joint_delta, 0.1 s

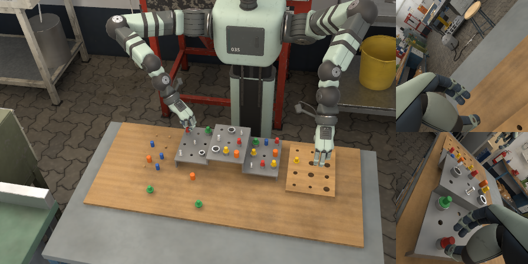R joints 113 67 58 128 40 -1 -91, 400 -180 957, -1 -1 -100, 49 87 -1, 22, tips 13 22 105, 20 58 105, 6 57 105, -8 35 51. L joints 142 37 24 101 34 -1 -28, 572 301 1053, 0 -1 -100, -100 -9 0, 26, tips 12 -19 104, 20 -58 105, 5 -59 105, -8 -34 55. Torso joints 773. Base. Camera 1514 213 2103, -67 -21 -71, -23 97 -7

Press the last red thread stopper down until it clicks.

R502473507494497505521503t500498500i500501500m500501500r500499504 L499500500499500500500501t500500500i500499500m500501500r500500500 B500500500
